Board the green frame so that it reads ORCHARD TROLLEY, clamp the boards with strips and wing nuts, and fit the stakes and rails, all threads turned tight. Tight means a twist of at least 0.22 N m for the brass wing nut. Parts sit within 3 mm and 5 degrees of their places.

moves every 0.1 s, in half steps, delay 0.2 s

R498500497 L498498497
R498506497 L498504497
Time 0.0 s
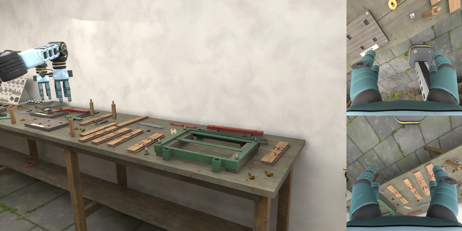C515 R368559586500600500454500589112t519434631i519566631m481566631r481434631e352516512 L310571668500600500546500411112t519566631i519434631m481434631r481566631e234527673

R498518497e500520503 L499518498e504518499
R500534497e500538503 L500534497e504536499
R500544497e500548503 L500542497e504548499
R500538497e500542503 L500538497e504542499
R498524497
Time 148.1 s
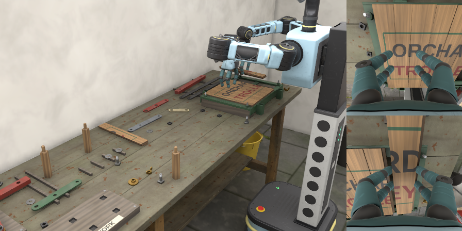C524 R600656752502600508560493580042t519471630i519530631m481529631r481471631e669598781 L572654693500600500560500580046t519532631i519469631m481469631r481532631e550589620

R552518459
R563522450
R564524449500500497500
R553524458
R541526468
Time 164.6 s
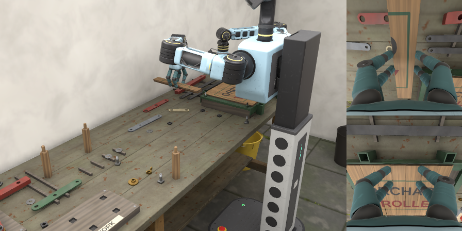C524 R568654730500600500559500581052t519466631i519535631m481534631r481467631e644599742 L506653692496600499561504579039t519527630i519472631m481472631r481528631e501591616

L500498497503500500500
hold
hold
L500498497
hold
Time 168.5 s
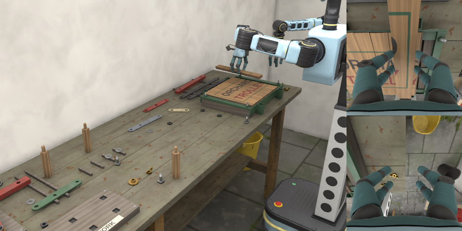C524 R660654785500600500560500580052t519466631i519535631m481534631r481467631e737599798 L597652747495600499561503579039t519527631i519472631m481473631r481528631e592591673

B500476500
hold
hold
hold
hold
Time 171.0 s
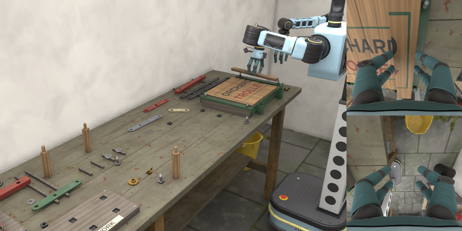C524 R667654795500600500560500580052t519466631i519535631m481534631r481467631e743599806 L619659745485598489559518579039t519527631i519472631m481473631r481528631e599590682

L508532494
L506526495
L506516495499500498500
L508510497t500489498i500519495m500518495r500483496
L506506498t500496500i500506499m500506499r500494499
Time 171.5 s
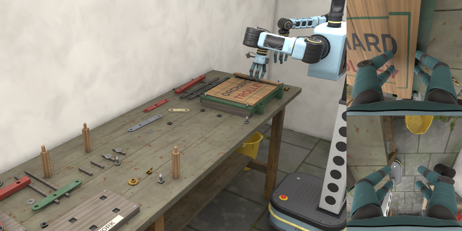C524 R667654795500600500560500580052t519466631i519535631m481534631r481467631e743599806 L621666744485598487559520579039t519527631i519472631m481473631r481528631e599593683

L504504499t500501500i500499500m500499500r500501500
Lt500503500i500497500m500497500r500504500
L504502502502500496500t500504500i500498500m500498500
L501494512508500491500r500505501
L494486525518500484500t500503500r500505501
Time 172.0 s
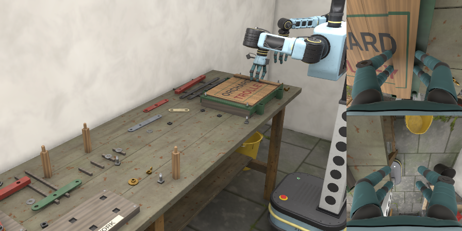C524 R667654795500600500560500580052t519466631i519535631m481534631r481467631e743599806 L621666744486598487559519579044t519529631i519469631m481469631r481527630e599594683

L484478538523500477500
L473476547526500475500i500499500m500499500
L454482554519500482500
L438490557513500490500
L433496551
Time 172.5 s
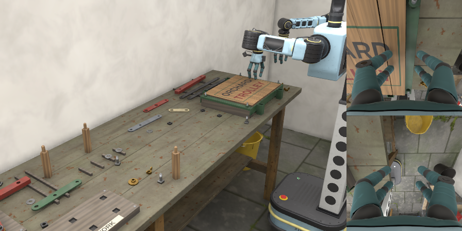C524 R667654795500600500560500580052t519466631i519535631m481534631r481467631e743599806 L618663753500600500560499580048t519532631i519468631m481468631r481532631e597596680

L443500540
L460506527
L477512513
L489516506
L497516500
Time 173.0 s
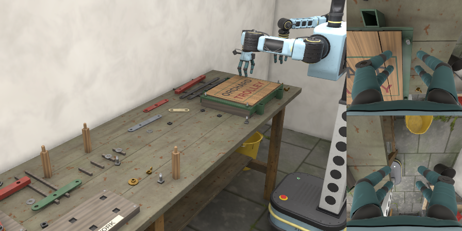C524 R667654795500600500560500580052t519466631i519535631m481534631r481467631e743599806 L607663762502600502560497580048t519532631i519468631m481468631r481532631e599598684

hold
L500504497
Lm500499500
Li500499500
hold
hold
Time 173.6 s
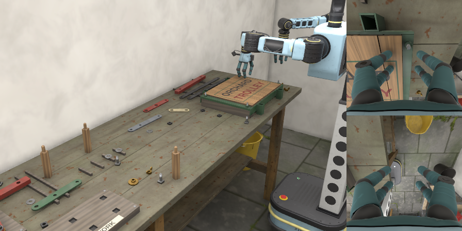C524 R668654795500600500560500580052t519466631i519535631m481534631r481467631e743599806 L607665762501600502560497580048t519532631i519468631m481468631r481532631e600599685

R496498498500508500500t500510500i500489500m500489500r500510500 L500494497
R489498499500518500500t500504500i500494499m500494500r500506500 L500484497
R477498500500534500500t500503500i500496500m500497500r500503500 L499466498500498497500m500499501
R466498499500552500500t500505500i500495500m500495500r500505500 L499452496500496497500t500495500i500505500m500505500r500495500
R456498499500572500500t500504500 L492446483499488498500m500505500
R446500499500586500500t500504500 L482448468500476500500t500495500i500505500m500505500r500495500
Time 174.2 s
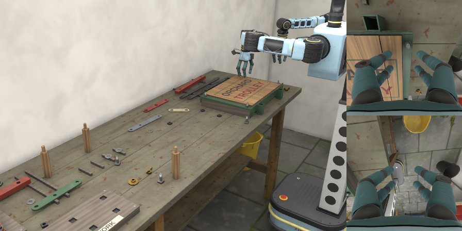C524 R664654795500600500573500569040t519472631i519528631m481528631r481472631e740599807 L606661762503600502559497580047t519531631i519468631m481468631r481531631e600597684

R439500500500594500500t500505499i500491498m500492498r500508498 L469462448498452501500t500495500i500505500m500505500r500495500
R436498500503598500500t499500500i500499500m500499500r500501500 L462478433497430500500t500498500i500502500m500502500r500498500
R436498500503600500500t500500501e436496500 L454492419497414500500t500495499i500507499m500507499r500493499
R437498501503600500500t500499501r500497501e436494497 L449498413499408498500t500498500i500503500m500503500r500498500e468486421
R441498503501596502500e441496496 L448500408497406500500t500495499i500507498m500507498r500493498
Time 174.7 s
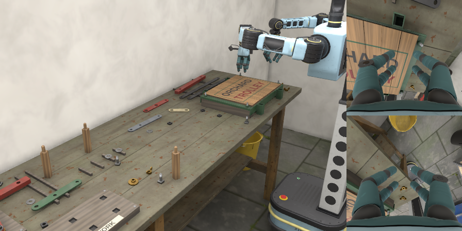C524 R651654796501600500600499502030t518476631i519523631m481522631r481478631e727599808 L599654750501600502520497598032t519524631i519476631m481476631r481524631e594593674

R446498502501588502500e444496493 L447500407497406500500t500500501i500500501m500500501r500501500
R454498500501574502500 L447500407497408500500t500501500m500499500
R464498500500560500500 L446502410497408500500i500498501r500502501
R476498499500542500500 L450502414497414500500t500501500i500499500
R484500500500528500500 L455500424497422500500m500499500
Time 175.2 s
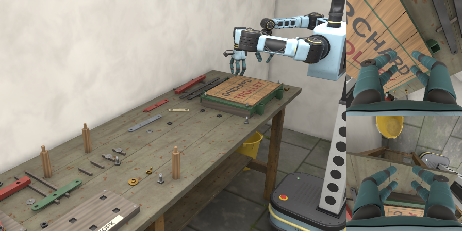C524 R640654797501600500585499447031t519477631i519523631m481523631r481477631e717598807 L588654731500600502454498589030t519523631i519477631m481477631r481523631e589591656

R492500499 L465500436497436500500
R497500500501506502500 L472500448497448500500
L481500464497462500500
L487500477499476498500
L493498488500486500500
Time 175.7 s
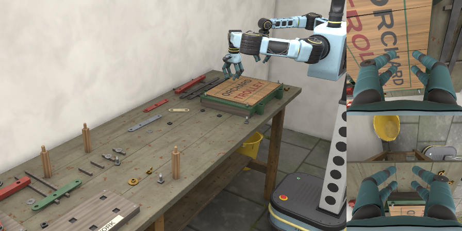C524 R638654797500600500580500440031t519477631i519523631m481523631r481477631e715598806 L580654720500600501422499563031t519524631i519477631m481477631r481523631e588591644

hold
hold
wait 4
L503500500
hold
hold
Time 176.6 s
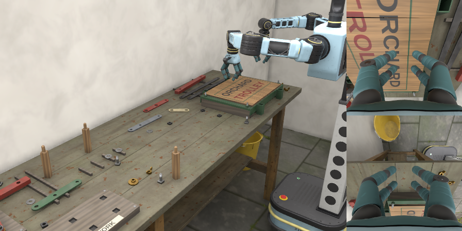C524 R638654797500600500580500440031t519477631i519523631m481523631r481477631e715598806 L580654719500600501420499560031t519524631i519477631m481477631r481523631e588591643

hold
B500501500
B500508500
B499522502
B499537503
L494500487 B499548504
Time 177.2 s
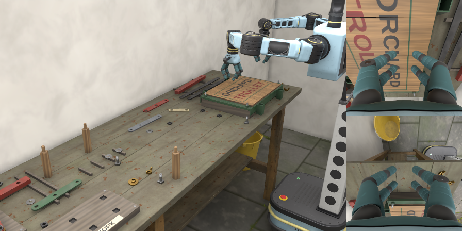C524 R637654795500600499580500440031t519477631i519524631m481523631r481477631e712598803 L578654717499600500420499559031t519524631i519477631m481477631r481523631e586591639

B499554504
B498554504
B498549504
B499539503
B500525502
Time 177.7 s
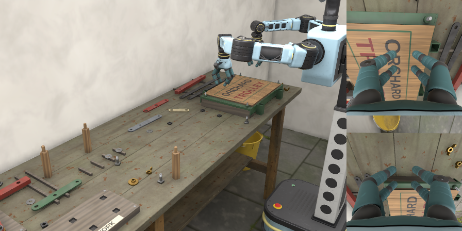C524 R620654772500600500581500441031t519477631i519524631m481523631r481477631e695598782 L562655694500600501419499558031t519524631i519477631m481477631r481523631e571591616

B501510501
B507502500
R507500505 B518501500
B529503500
L490506497499500498500 B539504501
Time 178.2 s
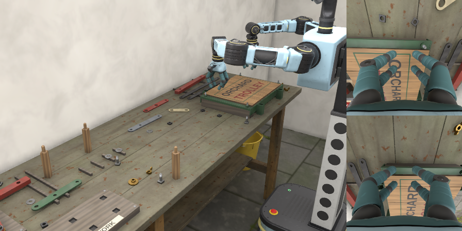C524 R614654766500600500581500442031t519477631i519524631m481523631r481477631e688598778 L557654687499600501419499558031t519524631i519477631m481477631r481523631e564591612

B545506501
B549507501
B548506500
B544505500
B537505500
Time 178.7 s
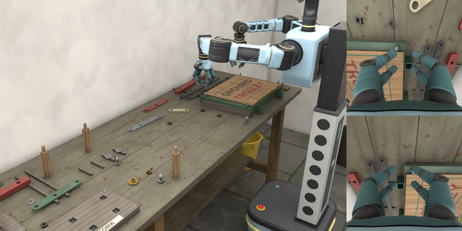C524 R592654777500600500581500442031t519477631i519524631m481523631r481477631e667598790 L536655698500600500418500558031t519524631i519477631m481477631r481523631e544591623

B528504501
B517502501
hold
hold
hold
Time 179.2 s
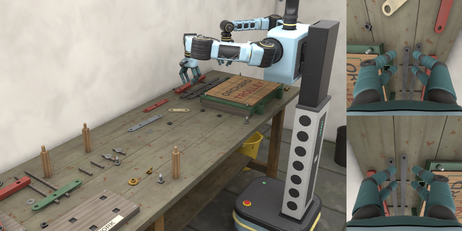C524 R579654785500600500581500442031t519477631i519524631m481523631r481477631e656598796 L522655706500600500418500558031t519524631i519477631m481477631r481523631e533591629

hold
hold
hold
hold
hold
